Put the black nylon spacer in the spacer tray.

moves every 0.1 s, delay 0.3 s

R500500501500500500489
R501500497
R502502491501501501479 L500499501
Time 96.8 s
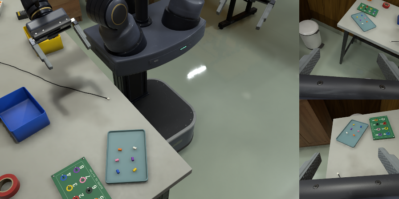C548 R444621398556555438422509438110e459535465 L562608423454558433415492552110e570540530

R504504481503502502500
R506507472505503503470
R507509464506505505500
R508511457508506506488
R509513453510507507500
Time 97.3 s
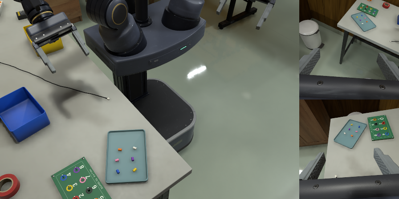C548 R445623392554558439421509439086e458535465 L562608423454558433415492552110e570540530

R509514453510508508490
R510514453510508508500
R510514453510508508489
R509515454510508508500
R508515458509508507500
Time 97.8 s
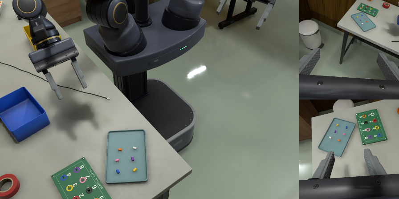C548 R450630369539574445414509450057e450536458 L562608423454558433415492552110e570540530

R508515460508508506489
R508517459508507507500
R508521459508507507490
R507524463508506506500
R506523470506505505500e514517458
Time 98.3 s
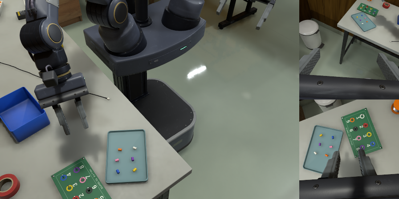C548 R455638346523587455407505463035e437542438 L562608423454558433415492552110e570540530

R504521478504504504500e521512467
R505518485502502503500e519510475
R501515492e511507484
R501510495500501500500e506505490
Re503502496
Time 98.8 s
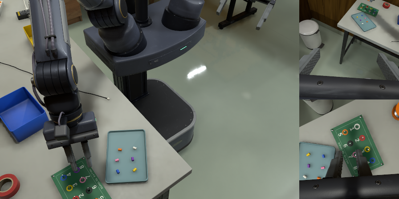C548 R458651329511593465404500472025e439552415 L562608422454558433415492552110e570540530

L500500501
hold
hold
hold
hold
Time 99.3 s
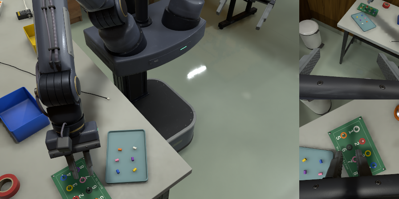C548 R459654327510593465404500473025e442554410 L562608422454558433415492552110e570540530

R500499502
hold
R499498502
hold
R500499501
hold
R501502500
R501508499
R501515497e506507489
R502520495e509509486
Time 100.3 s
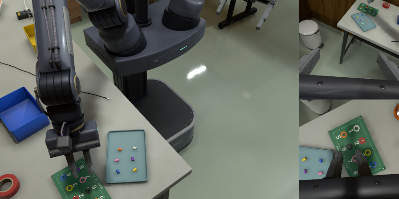C548 R459654327510593465404500473025e442554410 L562608422454558433415492552110e570540530

R503520495e510509485
R502518495e510509487
R501514496e509508489
R501511497e507506491
R501508498e505505493
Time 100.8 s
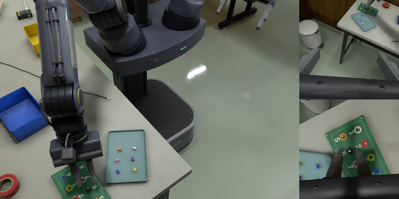C548 R460663325510593466404500473025e445558405 L562608422454558433415492552110e570540530

R501507499e505504495
R501504500
hold
hold
R500499501500500500476
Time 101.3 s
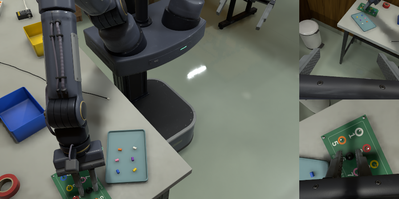C548 R460669323510593465404500473025e448561400 L562608422454558433415492552110e570540530

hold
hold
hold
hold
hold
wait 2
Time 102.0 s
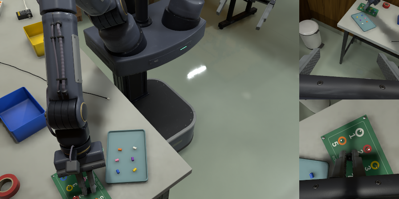C548 R460669322510593465404500473007e449561400 L562608422454558433415492552110e570540530

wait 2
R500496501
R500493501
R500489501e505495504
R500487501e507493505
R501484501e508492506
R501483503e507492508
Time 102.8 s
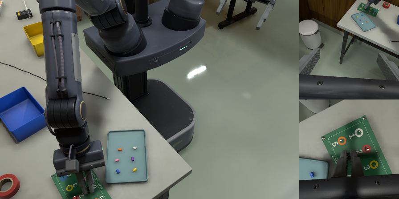C548 R460668322510593465404500473006e449561401 L562608422454558433415492552110e570540530

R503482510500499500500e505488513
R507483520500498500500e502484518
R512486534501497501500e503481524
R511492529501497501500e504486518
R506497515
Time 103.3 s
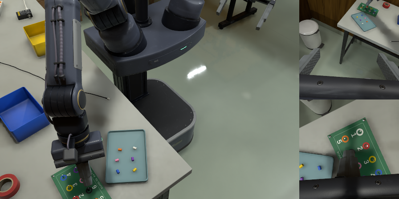C548 R461660325510593465404500472000e452556405 L562608422454558433415492552110e570540530

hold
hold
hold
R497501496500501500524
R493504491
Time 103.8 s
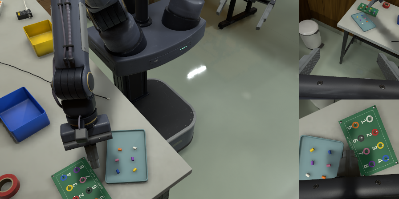C548 R465657334511594467405500469000e453550412 L562608422454558433415492552110e570540530

R490507486499502500500
R489507484499503499500
R491505487
R493503491
R497501496
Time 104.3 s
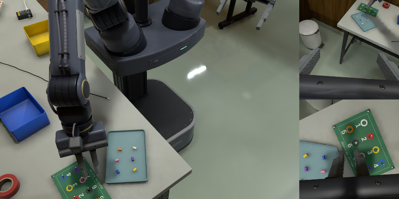C548 R462660329510593466404500471024e453553409 L562608422454558433415492552110e570540530

hold
hold
hold
R500503499
R500508498
R501511497
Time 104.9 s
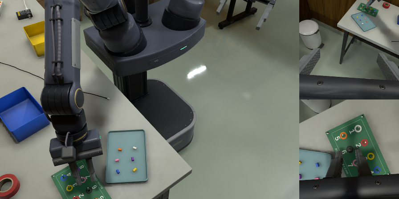C548 R459661326510593466404500472024e452555406 L562608422454558433415492552110e570540530

R501512496
R501511496
R500508497
R501505498
R501504499
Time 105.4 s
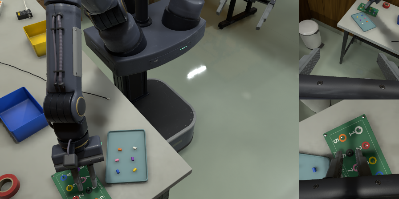C548 R460666324510593466404500472024e453558402 L562608422454558433415492552110e570540530

R500503500
hold
hold
R500498501500501500476
hold
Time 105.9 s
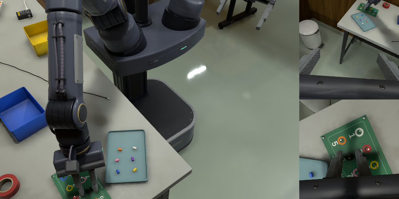C548 R460669322510593466404500472024e453560400 L562608422454558433415492552110e570540530

hold
hold
hold
hold
hold
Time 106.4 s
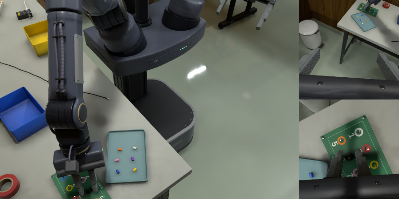C548 R460669322510593466404500473016e453560400 L562608422454558433415492552110e570540530

hold
R500496501
R500493501
R500490501
R500488501
R500485501
R501483503
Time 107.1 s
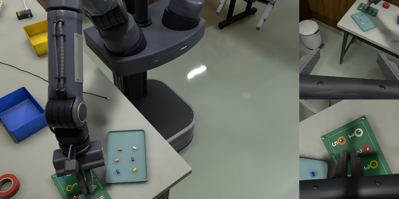C548 R460668322510593466404500473006e453560400 L562608422454558433415492552110e570540530

R504482511500499500500
R507483521500498500500
R512486533501497501500
R516490543501495501500
R518494549502494501500
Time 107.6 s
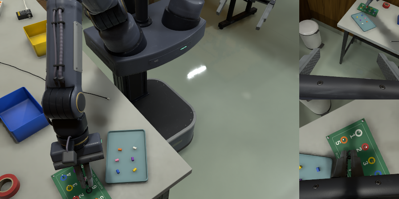C548 R461661324510593466404500472006e454556405 L562608422454558433415492552110e570540530

R518498549502494500500
R518500546502494500500e504486524
R516502543502495501500e508488522
R514504538502496501500e508491517
R510505529501497500500e506495511
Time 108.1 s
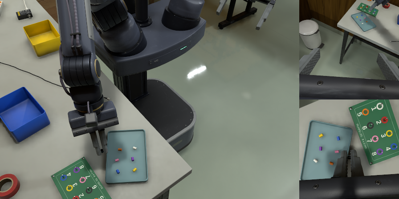C548 R469656346512594468407500464006e453546420 L562608422454558433415492552110e570540530

R507506518501498500500e506498504
R504507510e506500499
R502505504e504501498
Re501500499
hold
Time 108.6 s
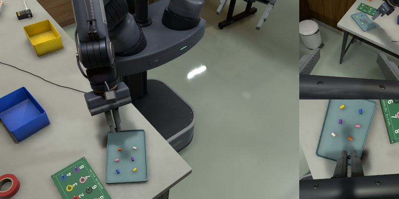C548 R475659363513595471409500458006e456542427 L562608423454558433415492552110e570540530

hold
R500504500
R501509498
R501513497
R501515497
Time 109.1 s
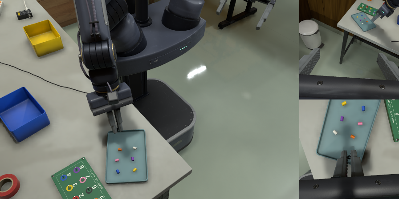C548 R476660364513595471409500458006e457542427 L562608422454558433415492552110e570540530

R501513498
R500510498
R500507499
R500505500
R500504501
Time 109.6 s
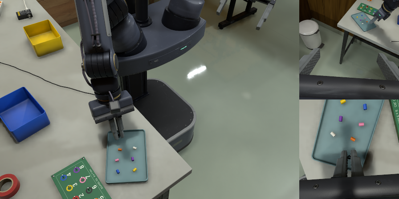C548 R477667362513595472409500458006e460545420 L562608422454558433415492552110e570540530

R500504501
hold
hold
R500500501500500500512
hold
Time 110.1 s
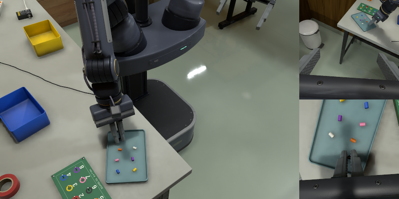C548 R477670361513595471409500458006e460547417 L562608422454558433415492552110e570540530

hold
hold
hold
hold
R500498500
R499493500
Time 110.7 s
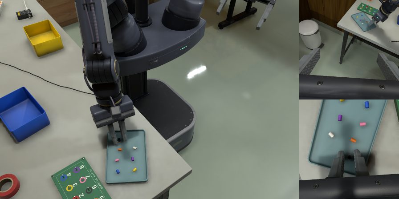C548 R477670362513595472409500458018e460547417 L562608422454558433415492552110e570540530

R499486501500500500513
R499476502
R499467503500499500531e497486528
R499461505e494485533
R498461506500500500512e490488533
R498465505e487491529
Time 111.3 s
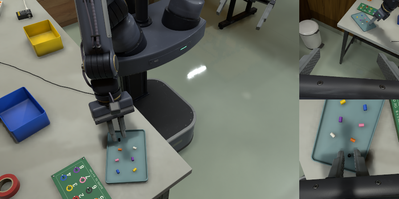C548 R477665362513595472409500458023e459544421 L562608422454558433415492552110e570540530

R498472504e487495523
R498481503e490497515
R499488503e493498509
R499494502
hold
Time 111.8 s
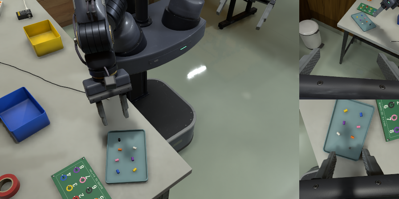C548 R476646364513595472410500457050e454539437 L562608423454558433415492552110e570540530

hold
hold
hold
R500499501
hold
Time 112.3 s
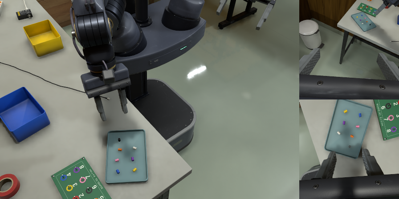C548 R475643364513595472410500457050e452538440 L562608422454558433415492552110e570540530

hold
hold
hold
hold
hold
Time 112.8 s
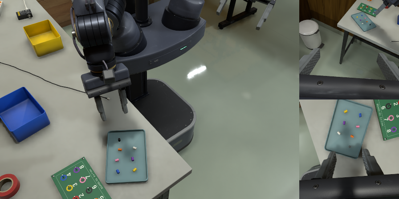C548 R475643364513595472410500457050e452538440 L562608422454558433415492552110e570540530

done
